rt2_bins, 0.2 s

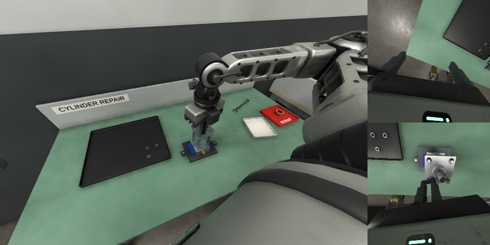R 307 -245 156, 0 0 -100, 5 -100 0, 12. L 395 257 253, 0 0 -100, 0 -100 0, 110. Base. Head -33 45. Camera 108 -44 476, 59 -39 -71, -54 -84 0

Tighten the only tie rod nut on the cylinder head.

0 128 128 128 128 128 128 255 128 128 128 128 128 128 0 128 128 128 128 128
